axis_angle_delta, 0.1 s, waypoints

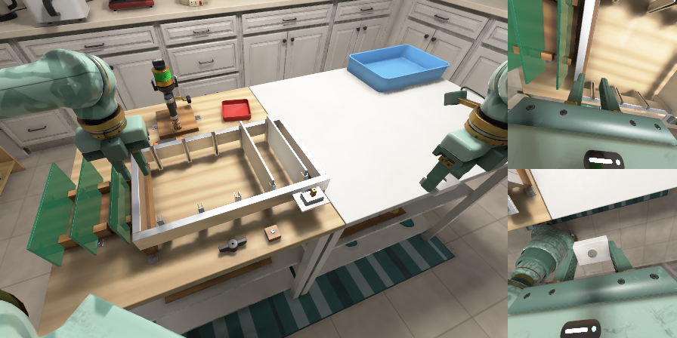R 528 -247 183, 1 0 -100, 64 -77 1, 55. L 359 362 169, 1 0 -100, 64 -77 0, 27. Base. Camera 133 5 542, 63 23 -74, 33 -94 -1

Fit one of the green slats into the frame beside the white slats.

right position: 0.1 -0.1 0.0; gripper: 4.5
left position: -3.7 5.0 -1.7; rotation: 0.24 0.96 -0.17 0.2
base: 0.0 0.0 0.0
